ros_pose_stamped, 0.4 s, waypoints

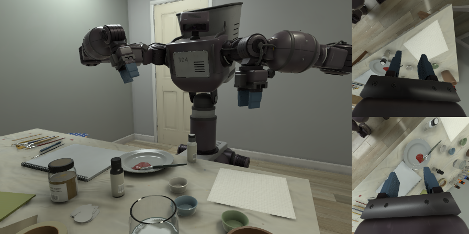R 566 -62 307, -7 38 -92, 39 86 33, 58. L 481 368 222, 0 0 -100, 59 80 0, 40. Camera 1169 529 318, -83 -53 -20, -54 84 -1
right_pose: {position: {x: 0.5663, y: -0.0617, z: 0.3070}, orientation: {x: -0.189, y: -0.962, z: -0.185, w: 0.074}}
right_gripper: {position: 0.0580}
left_pose: {position: {x: 0.4807, y: 0.3680, z: 0.2216}, orientation: {x: -0.313, y: -0.950, z: -0.002, w: 0.001}}
left_gripper: {position: 0.0400}

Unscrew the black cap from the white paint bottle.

right_pose: {position: {x: 0.5966, y: -0.0548, z: 0.2531}, orientation: {x: -0.335, y: -0.862, z: -0.327, w: 0.196}}
left_pose: {position: {x: 0.4992, y: 0.3011, z: 0.2088}, orientation: {x: -0.573, y: -0.819, z: -0.003, w: 0.002}}
